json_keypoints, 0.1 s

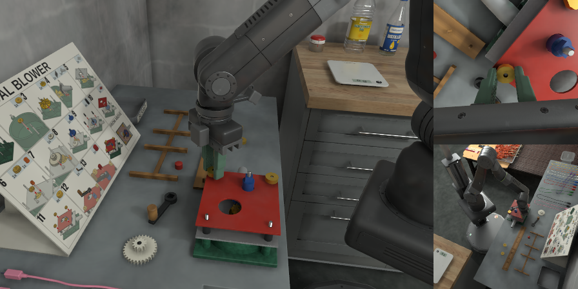R 438 224 103, -1 0 -100, -95 31 1, 24. Base. Camera 145 662 514, 46 -70 -55, -82 -57 3
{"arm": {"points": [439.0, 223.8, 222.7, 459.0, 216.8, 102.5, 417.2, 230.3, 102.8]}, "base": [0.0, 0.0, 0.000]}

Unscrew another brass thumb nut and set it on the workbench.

{"arm": {"points": [438.6, 223.4, 222.1, 448.0, 220.8, 102.1, 428.7, 225.8, 102.1]}, "base": [-0.1, -0.1, 0.000]}
